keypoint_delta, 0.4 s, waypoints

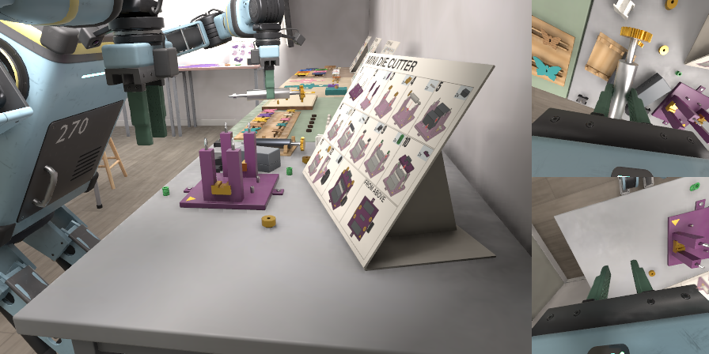R -167 123 568, 0 100 0, 18 0 98, 37. L 4 146 1092, 0 100 0, 6 0 -100, 28. Base. Camera 311, -1 33 94, 100 4 0

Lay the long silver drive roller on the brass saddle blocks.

R500501500 L465481386518500519484500483 B500500500
